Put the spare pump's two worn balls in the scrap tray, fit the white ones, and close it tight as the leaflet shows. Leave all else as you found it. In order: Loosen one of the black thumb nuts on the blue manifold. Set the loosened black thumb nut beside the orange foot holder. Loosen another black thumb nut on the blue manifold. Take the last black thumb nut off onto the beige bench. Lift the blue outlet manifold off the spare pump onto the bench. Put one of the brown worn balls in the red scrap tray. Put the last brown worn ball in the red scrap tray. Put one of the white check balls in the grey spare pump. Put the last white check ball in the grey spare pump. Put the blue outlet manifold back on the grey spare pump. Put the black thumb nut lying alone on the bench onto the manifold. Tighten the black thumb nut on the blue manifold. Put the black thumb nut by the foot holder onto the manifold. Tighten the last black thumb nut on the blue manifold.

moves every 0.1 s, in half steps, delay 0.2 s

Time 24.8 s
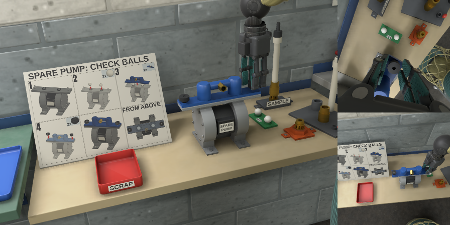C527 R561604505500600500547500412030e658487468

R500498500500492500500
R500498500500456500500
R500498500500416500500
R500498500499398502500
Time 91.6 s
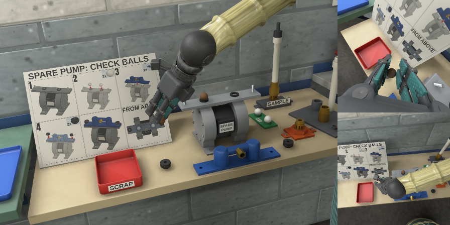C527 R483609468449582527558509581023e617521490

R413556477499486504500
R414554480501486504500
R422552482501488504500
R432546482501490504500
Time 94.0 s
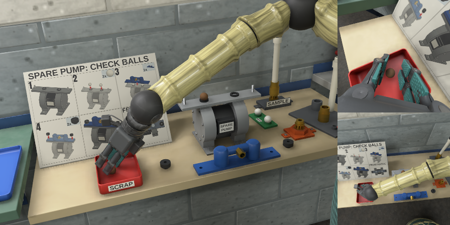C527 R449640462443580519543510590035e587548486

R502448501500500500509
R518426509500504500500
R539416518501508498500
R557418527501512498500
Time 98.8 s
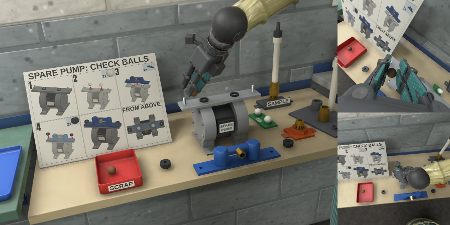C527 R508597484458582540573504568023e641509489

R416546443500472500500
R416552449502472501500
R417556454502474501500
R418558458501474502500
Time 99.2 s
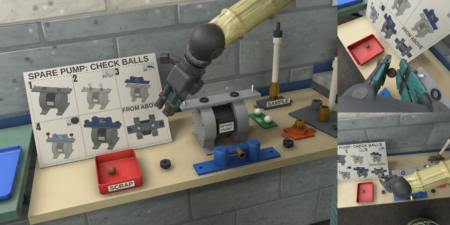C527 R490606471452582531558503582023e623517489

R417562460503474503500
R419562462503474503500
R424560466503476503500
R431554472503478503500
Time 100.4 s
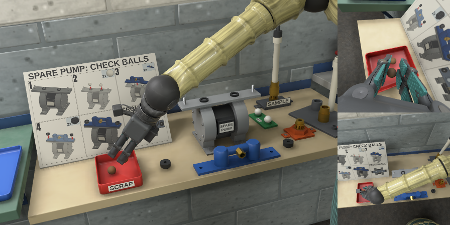C527 R460629457442580517529500596023e595537487

hold
R496516501
R491532502
R492538500
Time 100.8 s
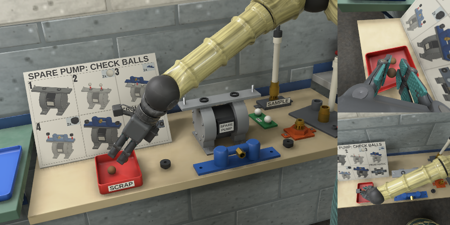C527 R459630457442580517529500596023e595538487

R496534499
R500530500
R502526501500500500513
R500514500
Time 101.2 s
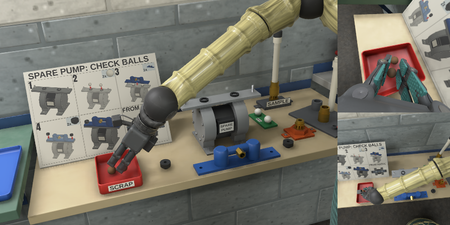C527 R458638457442580517529500596023e592542487

hold
hold
hold
hold
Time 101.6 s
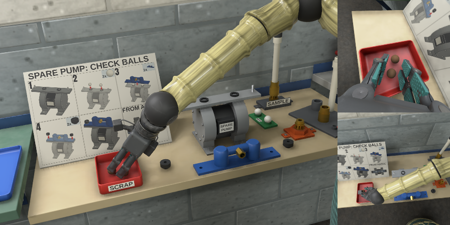C527 R458640457442580517529500596036e591543488

R504474499
R513448497500500500508
R536428497501504498500
R557426496499508498500
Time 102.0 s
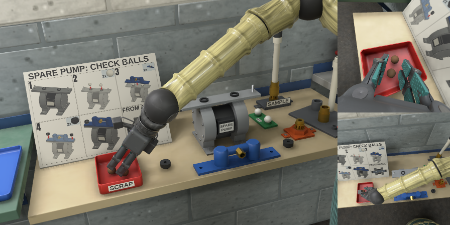C527 R459635457442580517529500596037e594540488

R575430499496510499500
R589440500497512497500
R596450504497514497500
R599458507497514497500
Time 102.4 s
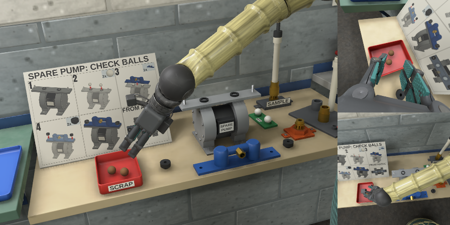C527 R475620457444580520536501593044e608528489

R604468515497514497500
R605474519497514497500
R606480523497516497500
R604486527497516497500
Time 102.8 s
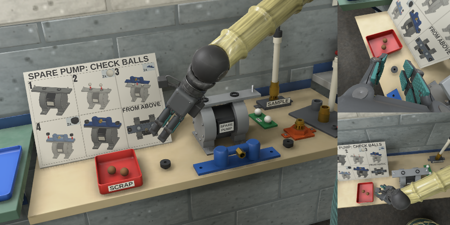C527 R497612459447581524545503589044e627518492

R606490530497514497500
R606492530499514498500
R605496532499514498500
R605498532499514498500
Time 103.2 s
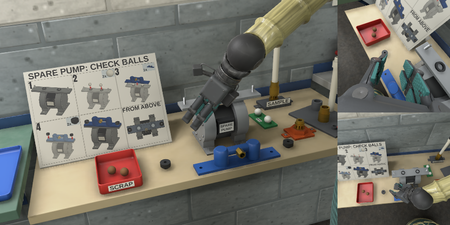C527 R520609465450582528555504584044e648514494

R605498534496516499500
R605496534496516499500
R605496534499514498500
R605498534499514498500
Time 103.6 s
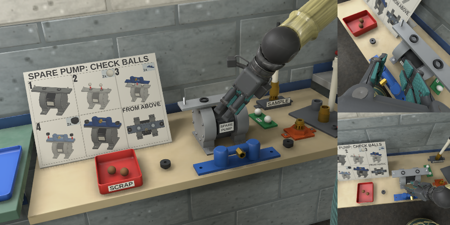C527 R543608472453583532563506577044e671512495

R604502536498516499500
R603504541498516499500
R597510550498518499500
R587522562498520499500
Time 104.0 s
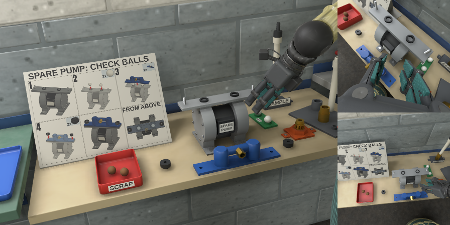C527 R565608480457583536571507570044e695515492

R570536574500522500500e569544504
R551546583500522500500
R527554588500520500500
R506558588500520500500
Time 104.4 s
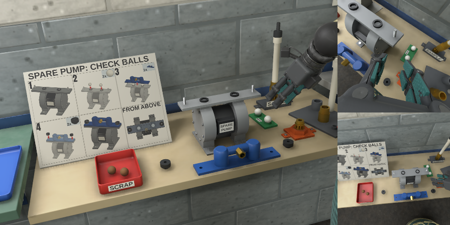C527 R580615495462583541581509558044e712524492

R489560580500518500500
R480556569502514501500
R481540551501510502500
R485526533501506502500
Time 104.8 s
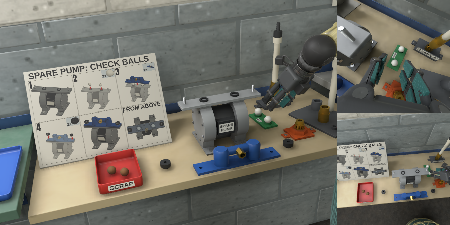C527 R579627513467583545587509548044e707531499

R492514516
hold
hold
hold
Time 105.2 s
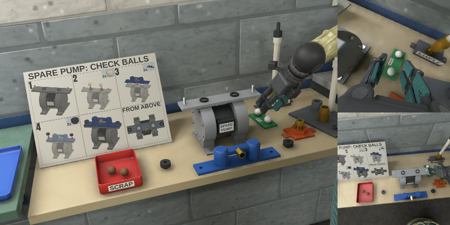C527 R578631518467582546588510546044e705534501

hold
R495518503
R495534505
R495538505
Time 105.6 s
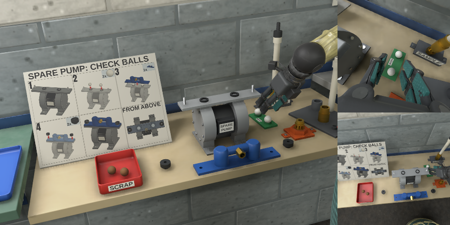C527 R577632518467582546588510546044e704535502

R498530501
R500518500
hold
hold
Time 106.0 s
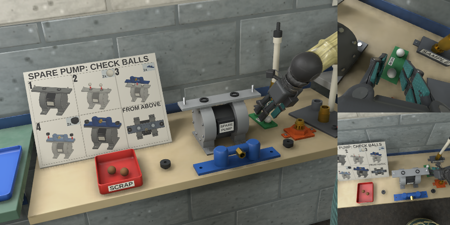C527 R577639518467582546588510546044e702538505

R499498498500500500470
hold
hold
hold
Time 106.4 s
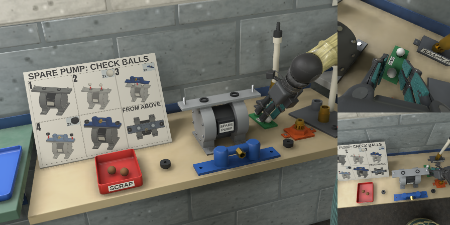C527 R577639518467582546588510545024e702538505

hold
hold
R500474500
R500448500e513474481
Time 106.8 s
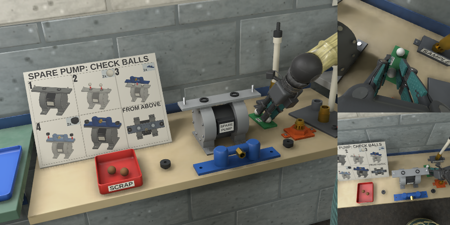C527 R577639518467582546588510546023e702538505

R497422495501498498500e518460472
R496406493e517450465
R493396488501496498500
R491396485501494498500
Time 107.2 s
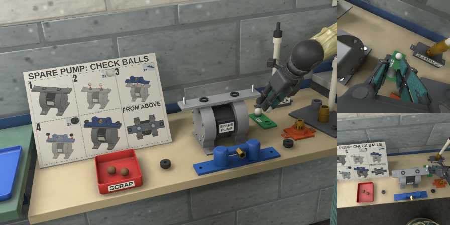C527 R576623517467582546588509546023e705530499

R488398484502494499500
R482402483502494499500
R469410477501494498500
R452426471500494500500
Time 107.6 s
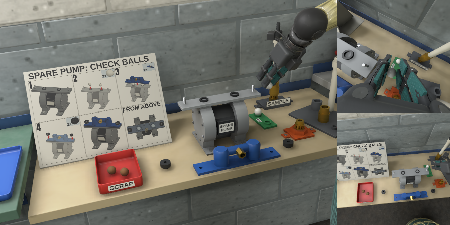C527 R574601514466582546586508551023e708519491

R433460462502494501500e442470499
R421492455502492499500e419476510
R419514454502492499500e412482512
R428524458
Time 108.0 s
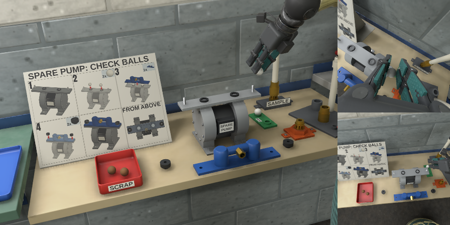C527 R561591506464582545583507555023e696511489

R450522468500496500500
R470516480
R486508490
R495502497
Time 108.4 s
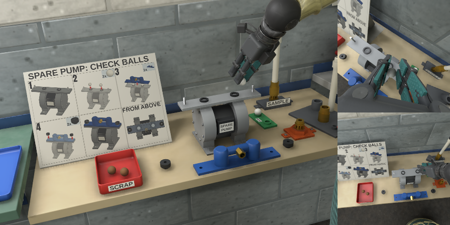C527 R549595499464582544582506557023e681509491

hold
hold
hold
R491512510
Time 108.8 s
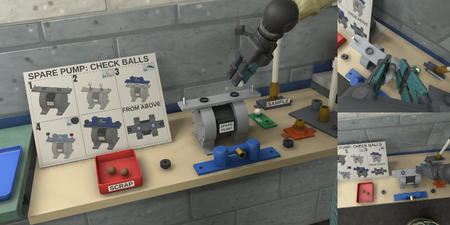C527 R548596498463582544582506557023e681509491

R484524521
R482528520
R489522512
R497518505
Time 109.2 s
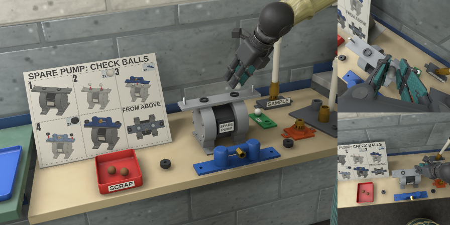C527 R546600502463582544582506557023e677512493

R499518502502500501516
R500514500
R498504499
hold
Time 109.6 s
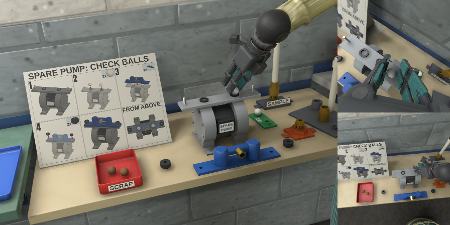C527 R545604503463582545582506557040e676513494

hold
R500500500
hold
hold
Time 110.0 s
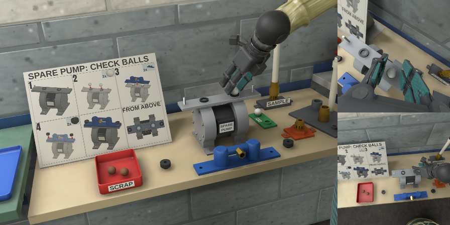C527 R545604503463582545582506557039e676513494

R501476496
R505452497500500500504
R515446512
R524456533
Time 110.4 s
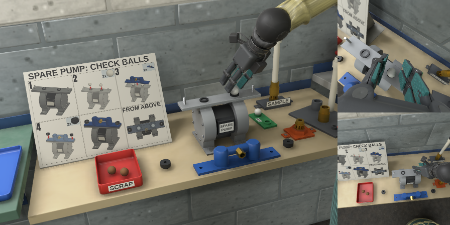C527 R545599502463582545582506557041e678511493

R534482560501500498500
R541510579
R547534582502502499500
R548548577502502499500
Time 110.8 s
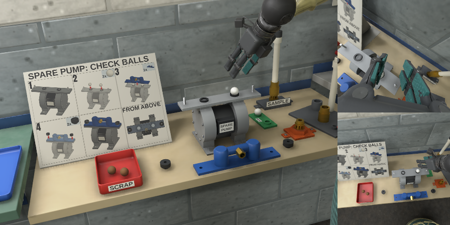C527 R553594514464582545582505557043e688513493

R547560566e538546522
R546570555502502499500e533546523
R543582540505502497500e523544523
R540588523
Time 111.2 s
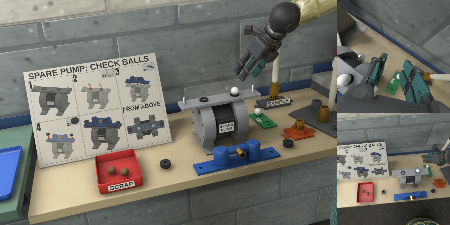C527 R563607529465581546582503556043e696523498

R533586509502500499500
R526578503502502499500
R519558499
R511536497
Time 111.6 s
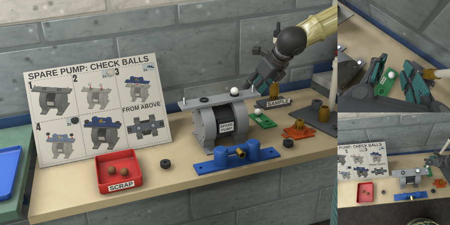C527 R570626532467581548583501556043e699532502

R507518498501500498500
hold
R498500499
hold
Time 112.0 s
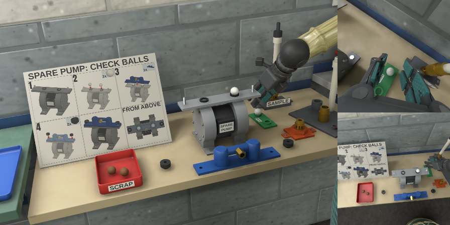C527 R572631532467581549583500556043e699534503

hold
R497516503
R492534506
R493540504
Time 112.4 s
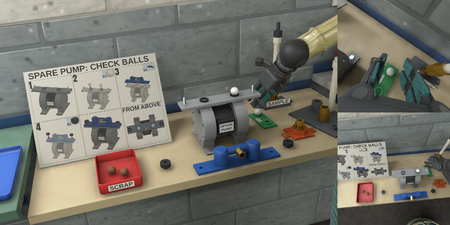C527 R572632532468581549583500556043e698535504

R498532501
R501516498
hold
hold
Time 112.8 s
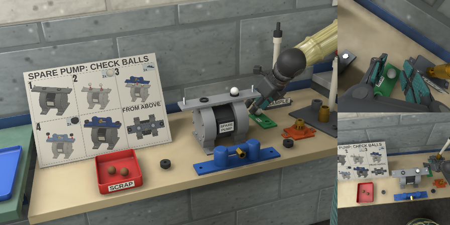C527 R571639533468581549583500556043e696538506

R500500500500500500470
hold
hold
hold
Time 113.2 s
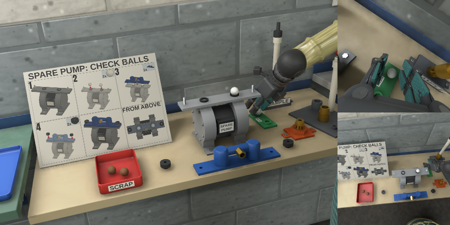C527 R571639533468581549583500556024e696538507

hold
hold
R498474499
R496446499
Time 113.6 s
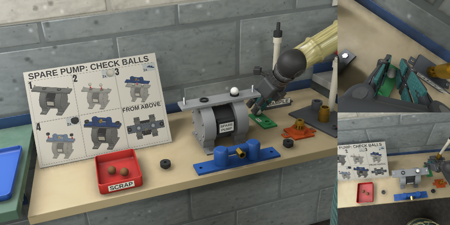C527 R571639533468581549583500556023e696538507

R489418495
R477402492499500502500
R467398485e494452474
R460400477499498502500
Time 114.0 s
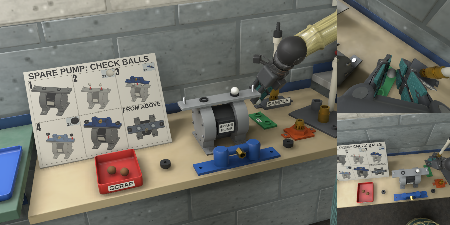C527 R569623532467581549583501556023e697529501

R454408469499498502500
R449416458
R442426446499500502500
R438436438499498504500
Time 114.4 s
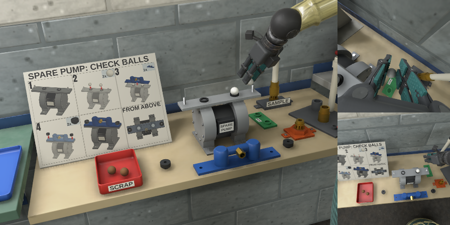C527 R559603525466581548583502556023e692519496

R431452432
R426470429
R420490425498500501500
R420504427497498503500
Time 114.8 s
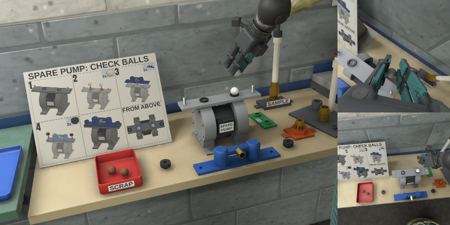C527 R545592511464580547582503557023e679510492

R426514433499498504500
R435520442
R450516456499498502500
R468512471
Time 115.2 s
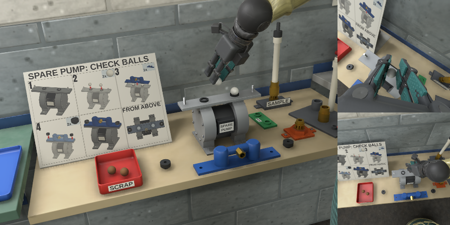C527 R528594496463580546582505557023e660507490

R487506486
R497502495499500502500
hold
hold
